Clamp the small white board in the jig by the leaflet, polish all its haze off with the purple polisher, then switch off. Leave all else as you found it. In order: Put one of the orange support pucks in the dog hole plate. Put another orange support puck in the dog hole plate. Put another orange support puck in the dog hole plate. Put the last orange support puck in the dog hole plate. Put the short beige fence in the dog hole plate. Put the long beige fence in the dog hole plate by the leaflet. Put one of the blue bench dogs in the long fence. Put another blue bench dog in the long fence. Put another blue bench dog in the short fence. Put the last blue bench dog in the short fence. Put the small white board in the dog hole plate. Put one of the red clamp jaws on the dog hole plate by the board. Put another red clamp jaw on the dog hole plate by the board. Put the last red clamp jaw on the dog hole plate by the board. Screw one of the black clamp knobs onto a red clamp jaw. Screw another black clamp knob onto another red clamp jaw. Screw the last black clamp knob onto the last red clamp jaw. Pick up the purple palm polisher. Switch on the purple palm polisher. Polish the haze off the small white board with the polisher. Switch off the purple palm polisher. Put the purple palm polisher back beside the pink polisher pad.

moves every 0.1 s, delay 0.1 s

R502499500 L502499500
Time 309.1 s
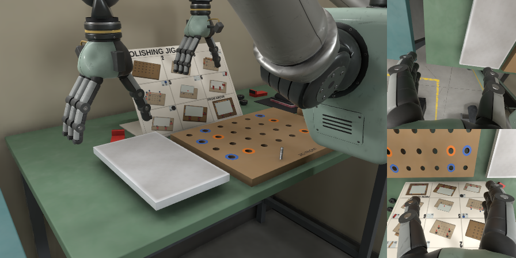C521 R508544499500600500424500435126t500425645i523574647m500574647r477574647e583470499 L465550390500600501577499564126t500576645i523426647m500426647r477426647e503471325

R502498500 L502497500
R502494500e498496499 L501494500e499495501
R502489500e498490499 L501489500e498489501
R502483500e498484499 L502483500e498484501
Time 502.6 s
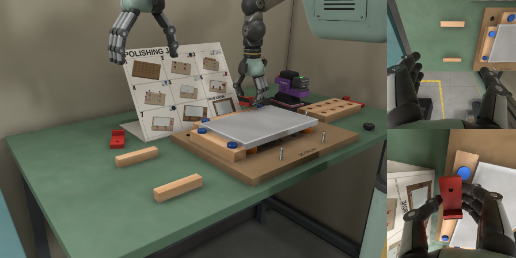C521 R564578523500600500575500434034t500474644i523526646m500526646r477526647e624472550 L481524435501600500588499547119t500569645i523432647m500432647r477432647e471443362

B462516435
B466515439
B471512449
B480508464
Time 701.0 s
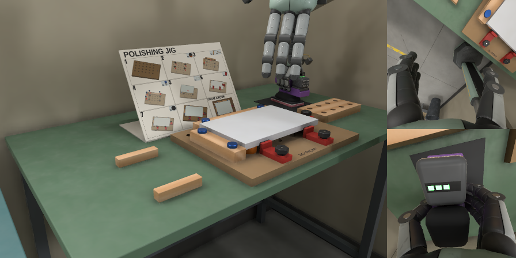C521 R607581585501600500414501449051t500461645i523531647m500530646r477530646e670470585 L546524399500600500540500591126t500576645i523426646m500426647r477426647e569441330

Rt500495500i500508500m500509500r500509500
Rt500490499i500514499m500512500r500512500
Rt500487500i500515500m500514501r500514501
Rt500487500i500513500m500514500r500513500
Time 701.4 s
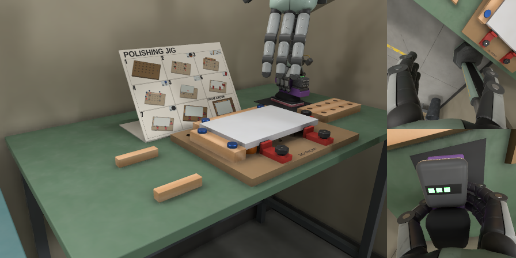C521 R608581585501600501414501449064t500456645i523539646m500538646r477538646e671470585 L546523399500600500540500591126t500576645i523426646m500426647r477426647e569441330

Rt500490500i500510500m500512500r500512500
Rt500495500
hold
Rt500501500
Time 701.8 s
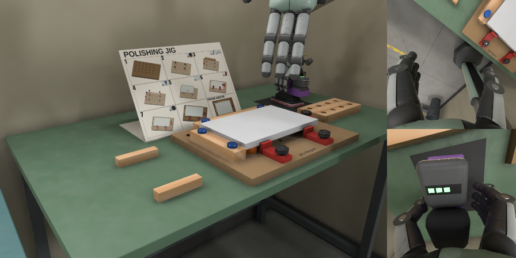C521 R608581585501600501414501449088t500446645i523551646m500551647r477551647e671470585 L546523399500600500540500591126t500576645i523426646m500426647r477426647e569441330

Rt500501500
R501497499
R501484499
R501470499
R501460499
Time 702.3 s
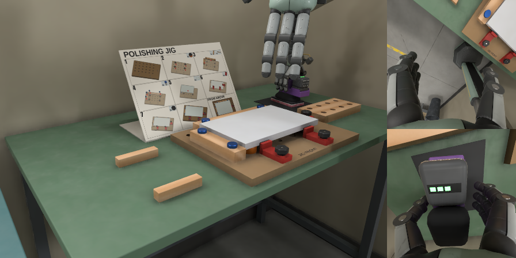C521 R608575585500600501414501449087t500447645i523552646m500552647r477552647e673468585 L546523399500600500540500591126t500576645i523426646m500426647r477426647e569441330

R502457499
R503456496
R506459491
R509466486e509491499
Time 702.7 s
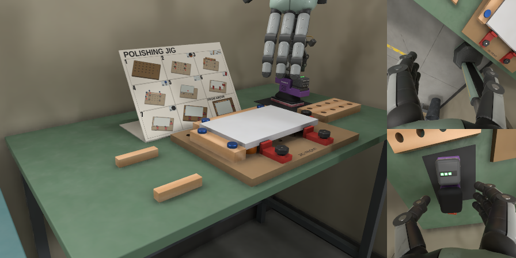C521 R608558584500600501414500449088t500447645i523552646m500552647r477552647e679465585 L546523399500600500540500591126t500576645i523426646m500426647r477426647e569441330

R511472483e509492499
R510478484e507492499
R508484487e504490499
R505491493e500491499
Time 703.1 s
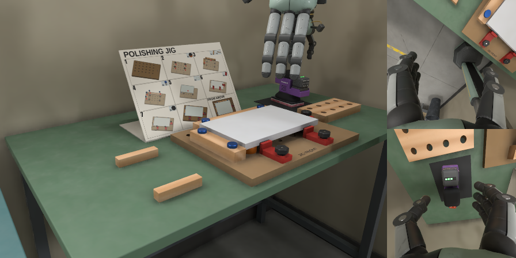C521 R613547577500600501414500449088t500447645i523552646m500552647r477552646e683461584 L546523399500600500540500591126t500576645i523426646m500426647r477426647e569441330

hold
hold
hold
hold
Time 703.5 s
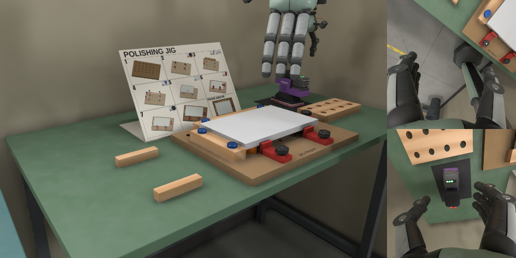C521 R613546577501600500414501449088t500447645i523552646m500552647r477552646e683460584 L546523399500600500540500591126t500576645i523426646m500426647r477426647e569441330

hold
hold
hold
hold
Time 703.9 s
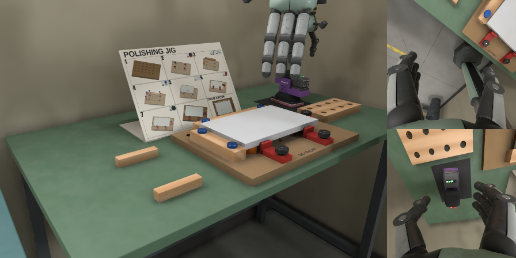C521 R613546577501600500414501449088t500447645i523552646m500552647r477552646e683460584 L546523399500600500540500591126t500576645i523426646m500426647r477426647e569441330

hold
hold
R501499499
